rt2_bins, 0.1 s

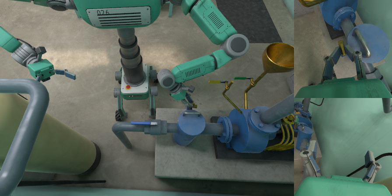R 480 -208 1053, 65 76 -7, 72 -58 38, 116. L 444 348 771, 28 64 -72, 95 -28 13, 11. Base. Camera 807 138 1553, -46 -3 -89, 2 100 -4

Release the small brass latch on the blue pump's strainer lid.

0 128 128 128 128 128 128 0 128 128 128 128 127 133 255 128 128 128
